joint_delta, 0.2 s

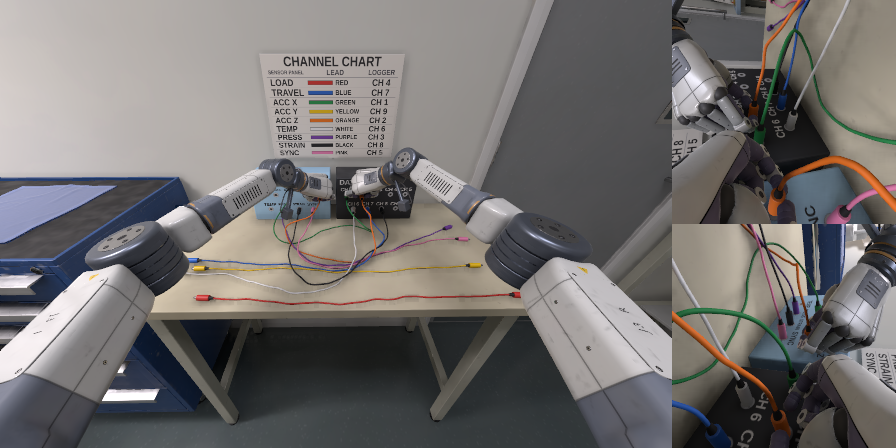R joints 90 16 -80 40 111 -48 -94, 820 -82 97, 70 3 -71, -5 100 0, 9, tips 18 30 106, 18 65 108, 7 43 74, -10 40 66, -21 39 59. L joints 87 17 -77 50 92 -42 -74, 814 53 89, 72 5 -69, -7 100 0, 0, tips 18 -35 106, 19 -55 106, 7 -45 63, -11 -44 55, -22 -42 50. Torso joints 558. Base. Head 0 34. Camera 137 0 439, 83 0 -55, 0 -100 0

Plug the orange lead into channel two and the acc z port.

R500494502484503495494501t500499500i500500500m500500500r500500499l500499501 L500502500502498500503499t500501500i500499500m500500499r500500500l500500500 B500500500 E501501
